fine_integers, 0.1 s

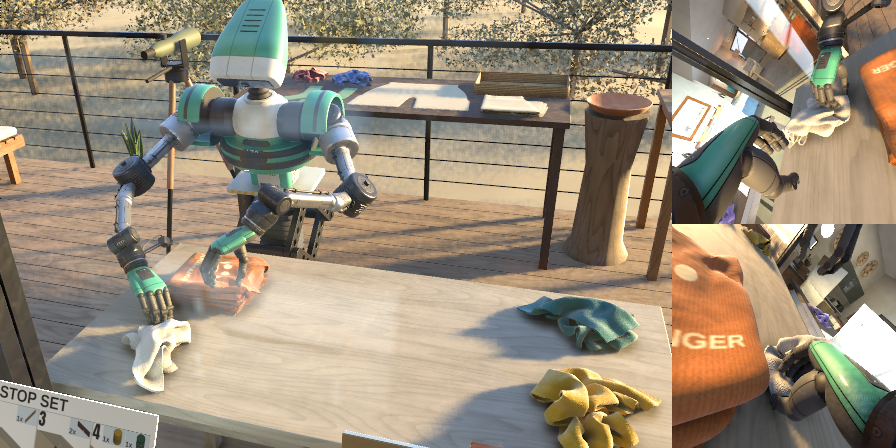R 664 -32 821, 20 16 -97, 46 85 24, 34, tips 15 22 124, 21 71 125, 4 72 126, -12 72 122, -27 74 109. L 676 172 969, 30 0 -95, -55 82 -17, 43, tips 15 -18 124, 21 -76 125, 4 -76 125, -12 -77 122, -28 -79 109. Base. Camera 1782 830 1733, -85 -29 -45, -31 95 -4
66417,-3164,82055,7458,28732,3060,3417,1508,2232,12368,2090,7132,12529,402,7168,12562,-1245,7196,12152,-2733,7413,10940,67607,17172,96912,-8578,27115,-1292,4311,1506,-1783,12419,2090,-7579,12521,385,-7609,12532,-1217,-7718,12167,-2803,-7852,10935,0,0,0

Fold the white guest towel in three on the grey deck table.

66499,-2922,81596,7616,28912,2460,2580,1510,2537,12473,2090,6632,12529,402,6568,12562,-1245,6696,12152,-2733,7013,10940,67661,17182,96886,-8580,27119,-1290,4335,1517,-1751,12423,2093,-7588,12521,382,-7602,12535,-1220,-7669,12164,-2798,-7837,10936,-9,23,4
